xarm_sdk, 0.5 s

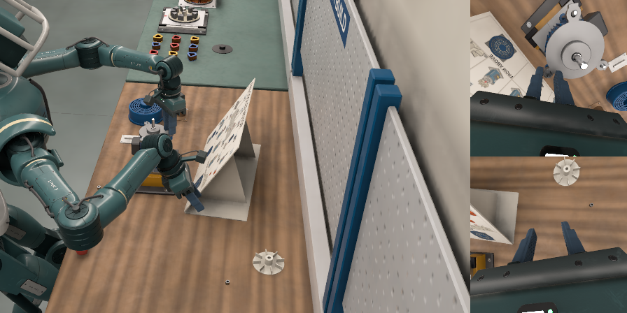R 428 -407 180, 47 -17 -87, -33 -95 0, 45. L 507 -64 187, 0 -1 -100, -11 99 0, 20. Base. Camera -164 -1517 1211, 44 69 -57, 86 -50 6
right.set_servo_cartesian([427.9, -407.2, 180.5, 179.8, -30.0, -18.9])
right.set_gripper_position(344)
left.set_servo_cartesian([506.6, -63.9, 187.2, -179.7, -0.3, -173.6])
left.set_gripper_position(155)
base.move(0.0, 0.0, 0.0)

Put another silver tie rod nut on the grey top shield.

right.set_servo_cartesian([421.1, -480.8, 116.1, 179.8, -29.9, -30.0])
right.set_gripper_position(215)
left.set_servo_cartesian([506.5, -63.9, 194.6, -179.8, -0.3, -133.4])
base.move(0.0, 0.1, 0.0)
